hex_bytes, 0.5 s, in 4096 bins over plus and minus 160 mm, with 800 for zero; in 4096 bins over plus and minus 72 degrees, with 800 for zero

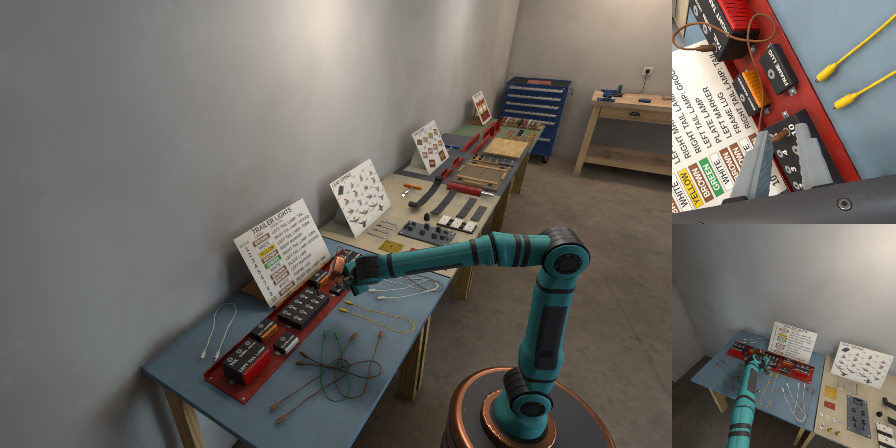R 22 900 1140, -33 73 60, 44 69 -58, 23. Base. Camera 1859, -1 49 87, 100 1 0

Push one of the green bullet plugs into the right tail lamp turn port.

4A2A9C5907878AA3B4CAB800800800
